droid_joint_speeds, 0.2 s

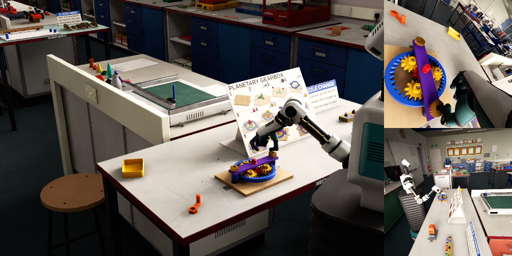R joints 19 24 110 37 -91 -12, 500 -285 74, 0 0 -100, 91 42 0, 20, tips 13 26 106, 16 79 108, 6 44 74, -10 40 66, -22 40 59. Torso joints 419. Base. Camera -259 1247 885, 55 -75 -38, -81 -58 -3

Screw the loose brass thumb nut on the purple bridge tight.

[0.01, 0.02, 0.02, 0.02, -0.02, 0.02, 0.56, 0.005, -0.025, 0.000, 0.000, 0.000, 0.000, 0.000, 0.000, 0.000, 0.000, 0.000, 0.000, 0.000, 0.000, 0.000, 0.000, 0.000, 0.000, 0.00]
